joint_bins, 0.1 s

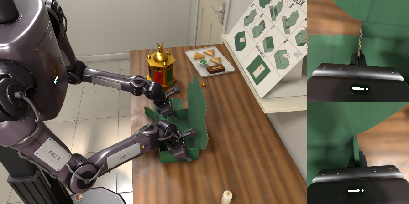R joints 18 3 -44 67 7 -58 38, 551 -18 882, 46 1 -89, 1 -100 0, 9. L joints 0 15 -13 84 -11 -51 27, 529 223 878, 49 -1 -87, 0 -100 0, 3. Torso joints 933. Base. Camera 381 -662 1796, 4 74 -67, 100 -8 -4

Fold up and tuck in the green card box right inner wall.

127 130 129 134 127 124 127 0 126 128 129 134 127 124 129 10 128 128 128 128
